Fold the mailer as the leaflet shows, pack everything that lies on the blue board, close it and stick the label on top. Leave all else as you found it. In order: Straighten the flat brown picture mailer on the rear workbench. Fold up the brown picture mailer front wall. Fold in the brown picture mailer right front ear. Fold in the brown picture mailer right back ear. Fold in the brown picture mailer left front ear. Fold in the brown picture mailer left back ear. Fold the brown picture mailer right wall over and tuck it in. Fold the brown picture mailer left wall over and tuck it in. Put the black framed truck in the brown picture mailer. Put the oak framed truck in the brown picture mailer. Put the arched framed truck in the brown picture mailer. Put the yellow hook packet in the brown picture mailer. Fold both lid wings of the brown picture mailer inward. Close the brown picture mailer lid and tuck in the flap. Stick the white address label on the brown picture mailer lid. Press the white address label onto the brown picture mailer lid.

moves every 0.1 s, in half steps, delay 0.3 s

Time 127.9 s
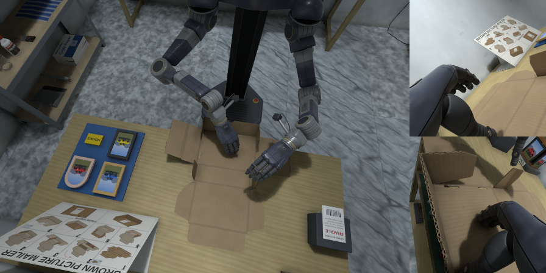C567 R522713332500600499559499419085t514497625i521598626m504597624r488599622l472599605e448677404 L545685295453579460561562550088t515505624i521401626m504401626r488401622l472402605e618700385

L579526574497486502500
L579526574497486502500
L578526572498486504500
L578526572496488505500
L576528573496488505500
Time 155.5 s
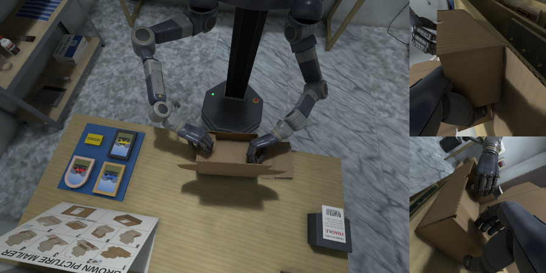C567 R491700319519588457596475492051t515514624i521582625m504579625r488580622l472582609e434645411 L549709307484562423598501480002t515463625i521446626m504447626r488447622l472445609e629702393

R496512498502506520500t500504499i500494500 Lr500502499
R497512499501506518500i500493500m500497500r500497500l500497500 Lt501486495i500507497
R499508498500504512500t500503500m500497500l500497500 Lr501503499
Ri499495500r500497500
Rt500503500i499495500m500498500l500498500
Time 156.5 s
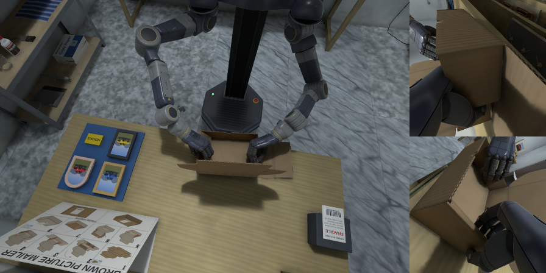C567 R490704313501590457599493487034t515526623i521576626m504574625r488571622l472573609e440639406 L549709307484562423598501480000t516461624i521447625m505448625r488450622l472449609e629702393

Rt500502500m500498500r500498500l500499500
Ri499494500l500499500
Rt500501500i499495500
Rt500499500i499496500
Ri500497500m500499500
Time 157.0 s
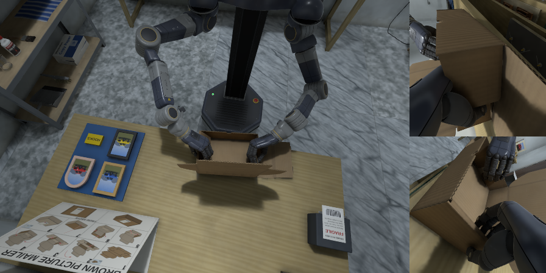C567 R489705313500590457599493487030t515528624i522574625m504572625r488568622l472570609e440639406 L549709307484562423598501480000t516461624i521447625m505448625r488450622l472449609e629702393

R502512496500496504500i500499500
R509528492502488511500t500499501m500501500r500501500l500501500
R509528492502490511500t500505499i500495499m500498500r500499500l500499500
R502514496501494506500t501508499i500494499 Lt501487495i499506498m500503498r500504498
R497502499t501511497m500497499
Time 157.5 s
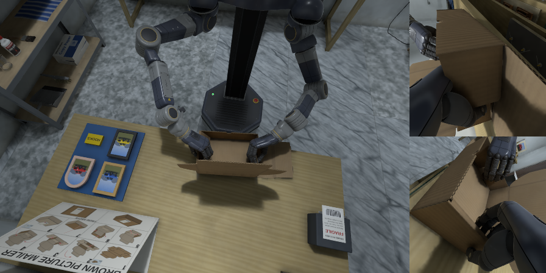C567 R490705313500590457599495488030t515527624i521574626m504571625r488567622l472569609e441639405 L549709307484562423598500480000t516461624i521447625m505448625r488450622l472449609e629702393

R498498501t501511498i500494499m500498499 L498510501
R498496501t501510498i500494499m500497499l501499500
R497496502t501510498i500493499
R496494500t501511497i499492498m500497499r500499500l500499500
R494494501t501511497i499492499m500496500r500498500l500498500
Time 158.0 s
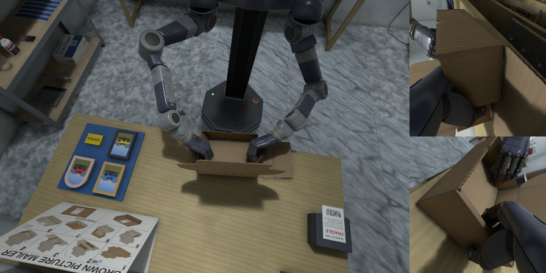C567 R490709312497591458600500494026t515529624i521572625m504569625r488566622l472569609e444640402 L548709307484562423598501480000t516461624i521447625m505448624r487450622l472449609e629702393

R494496501t501512496i499492498m500496499
Rt501512496i500490498m500495499r500497499
R496496500t501513496i500489497m500494498r500496499l500499500
R496492500t501514495i500488497
R496492500t501515495m500494498
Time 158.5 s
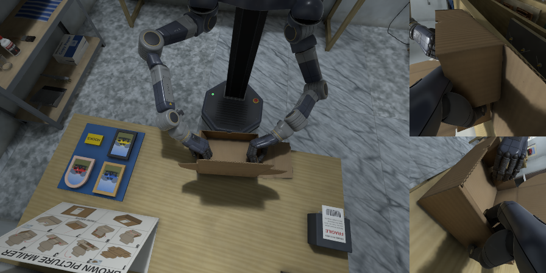C567 R489708312498591458600500494021t515533623i521570625m504568625r488565622l473566609e443640403 L549709307484562423598501480000t516461624i521447625m505448624r487451621l472449609e629702393

Rt502516494i499487497r500496499
Rt502517494m500493498 L498510501
R496498500t502518494i499486497
Rt502519493i499486496r501495498
Rt502521493i499485496m501492498l500499500
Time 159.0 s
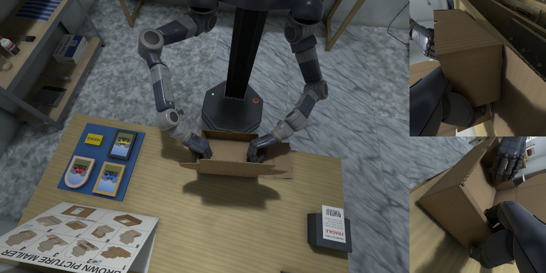C567 R489707312498591458600500494020t515533623i521569625m504568625r487565622l472565609e443640403 L549709307483562423598501480000t516461624i521447625m505448624r487451621l472449609e629702393

Rt502522491i500484495
Rt502523491m501491497r500496499 Lt500488496
Rt502524490i500483495l500499500
R497500499t502525490m500491497
R499502498t503526489i499482495m500490497r500495498
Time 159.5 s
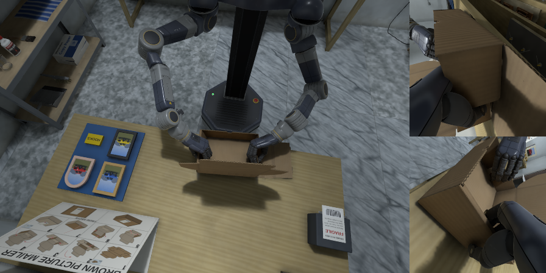C567 R489707312498591458600500494019t515534623i521568625m504567625r488564622l472565609e443640403 L549709307483561423598501479000t515461624i521447625m505448624r487451621l472449609e629702393

R502504499t502523491i499485495m500492497
R504504500t502522491i499486496
R507504500t502524490
R508504502t502521491i499489496m500495498r501498499
R510504501t501509497i500496499m500498500r500499500
